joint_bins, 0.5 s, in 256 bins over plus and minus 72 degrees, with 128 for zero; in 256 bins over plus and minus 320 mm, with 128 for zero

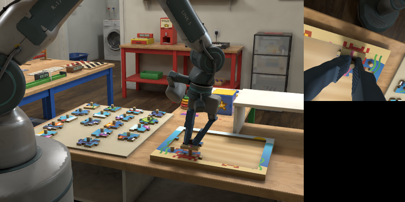R joints 34 38 106 10 43 -50, 468 -262 66, -3 16 -99, -14 98 17, 9. Torso joints 175. Base. Camera -434 -660 461, 83 49 -27, 50 -86 0

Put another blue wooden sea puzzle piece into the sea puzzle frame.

133 137 117 127 131 123 0 128 128 128 128
